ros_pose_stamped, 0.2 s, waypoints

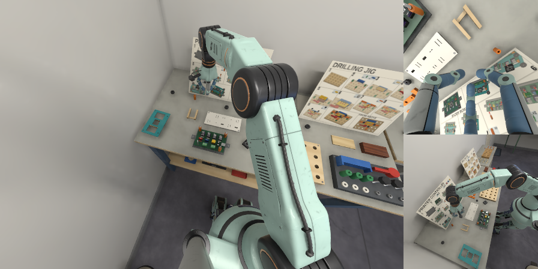R 559 348 138, 0 1 -100, 94 33 0, 26, tips 0 -21 146, 18 10 146, -19 11 147. Base. Camera 32 227 669, 44 13 -89, 28 -96 0
pose: {position: {x: 0.5588, y: 0.3485, z: 0.1380}, orientation: {x: -0.579, y: -0.815, z: -0.003, w: 0.002}}
gripper: {position: 0.0264}
thumb: {thumb_x: 0.0000, thumb_y: -0.0210, thumb_z: 0.1463}
index: {index_x: 0.0182, index_y: 0.0100, index_z: 0.1465}
middle: {middle_x: -0.0187, middle_y: 0.0109, middle_z: 0.1466}
base: {forward: 0.0000, left: 0.0000, turn_left: 0.000}

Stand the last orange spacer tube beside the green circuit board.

pose: {position: {x: 0.5600, y: 0.3492, z: 0.1376}, orientation: {x: -0.573, y: -0.819, z: -0.003, w: 0.003}}
gripper: {position: 0.0269}
thumb: {thumb_x: 0.0000, thumb_y: -0.0202, thumb_z: 0.1463}
index: {index_x: 0.0175, index_y: 0.0096, index_z: 0.1464}
middle: {middle_x: -0.0190, middle_y: 0.0112, middle_z: 0.1471}
base: {forward: 0.0209, left: 0.0553, turn_left: 0.001}
